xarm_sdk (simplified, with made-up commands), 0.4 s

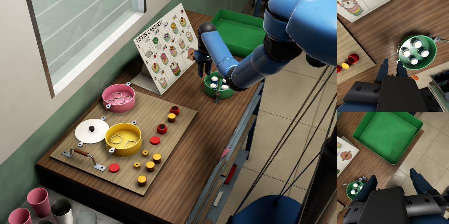R 548 -386 1149, 40 -15 -91, -34 -94 0, 94. L 580 28 994, 0 -1 -100, -26 -97 1, 26. Base. Camera -475 1077 2122, 57 -46 -68, -62 -78 0
right.set_servo_cartesian([548.1, -386.0, 1149.0, 180.0, -25.0, -20.0])
right.set_gripper_position(850)
left.set_servo_cartesian([580.2, 27.8, 993.9, 179.6, 0.0, -15.2])
left.set_gripper_position(235)
base.move(0.0, 0.0, 0.0)

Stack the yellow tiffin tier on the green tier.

right.set_servo_cartesian([547.5, -386.2, 1149.2, 180.0, -25.0, -20.0])
left.set_servo_cartesian([584.4, 124.7, 989.5, 179.8, -0.1, -25.9])
left.set_gripper_position(198)
base.move(0.0, -0.1, 0.0)
